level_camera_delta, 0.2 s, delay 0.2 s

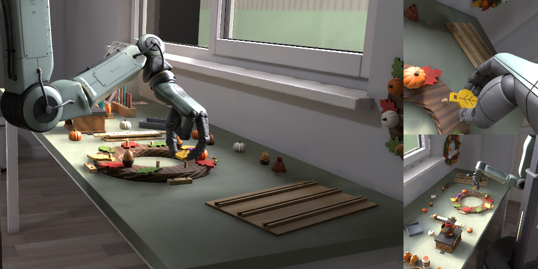R -27 307 1281, -6 99 -12, 87 -1 -50, 37, tips 20 28 149, 31 84 150, 8 84 150, -13 51 67. Base. Camera 380, 1 20 98, 100 -5 0

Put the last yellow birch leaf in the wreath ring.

R500502501500501501485t501515497i499492498m500492498r500500500 B500500500
